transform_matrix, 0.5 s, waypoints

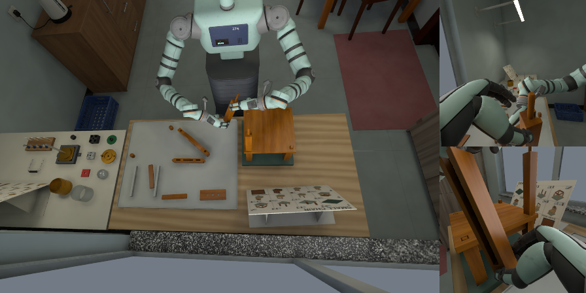R 448 -28 959, -40 63 -66, 84 54 0, 22, tips 15 16 105, 17 51 105, 3 50 105. L 445 33 1112, -47 -56 -68, -52 80 -30, 52, tips 12 -7 105, 17 -72 105, 3 -72 105. Base. Camera 1016 74 2007, -37 -12 -92, -2 99 -12
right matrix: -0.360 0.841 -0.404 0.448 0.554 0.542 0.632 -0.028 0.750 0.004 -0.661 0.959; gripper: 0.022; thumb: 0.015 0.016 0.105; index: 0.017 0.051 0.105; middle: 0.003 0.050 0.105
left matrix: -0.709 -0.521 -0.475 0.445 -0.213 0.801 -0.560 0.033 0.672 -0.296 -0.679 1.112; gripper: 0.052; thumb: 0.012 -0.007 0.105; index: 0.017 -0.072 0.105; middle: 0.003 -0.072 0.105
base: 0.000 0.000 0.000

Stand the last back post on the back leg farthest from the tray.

right matrix: -0.360 0.843 -0.400 0.448 0.563 0.538 0.627 -0.029 0.744 0.001 -0.669 0.960; gripper: 0.007; thumb: 0.016 0.050 0.093; index: 0.017 0.030 0.096; middle: 0.004 0.040 0.100
left matrix: -0.721 -0.510 -0.470 0.423 -0.199 0.802 -0.564 0.014 0.664 -0.313 -0.679 1.090; gripper: 0.053
